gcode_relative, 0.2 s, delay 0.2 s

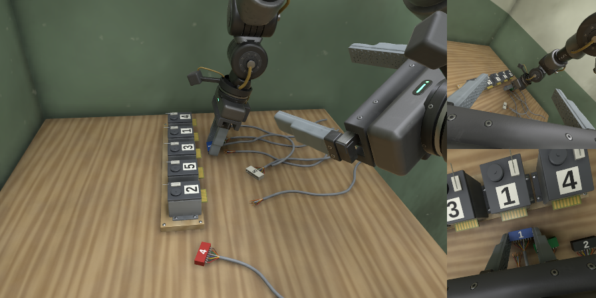R 507 -334 15, 31 -1 -95, -6 -100 -1, 38. L 445 -4 286, 37 -91 -17, -80 -40 44, 110. Base. Camera 621 313 428, -17 -82 -54, -98 19 3

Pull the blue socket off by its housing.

T1 G91 G1 X0.0 Y0.0 Z0.0 A0.0 B0.0 C0.0 S51.3
